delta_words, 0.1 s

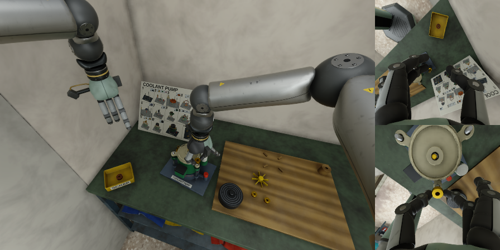R 42 580 375, -1 100 0, 85 1 52, 19, tips 0 -19 145, 23 79 144, 0 18 146, -23 88 140. L -259 393 445, 0 100 0, -51 0 86, 35, tips 0 27 145, 23 -26 146, 0 -26 146, -23 -103 129. Base. Head -1 45. Camera 1617, 0 71 70, 100 0 0

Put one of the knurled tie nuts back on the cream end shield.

R down 2 close 15t500510497i500500500m500486495r500501500 L right 0 tipaway 0t500500500i500500500m500500500r500500500 B500500500
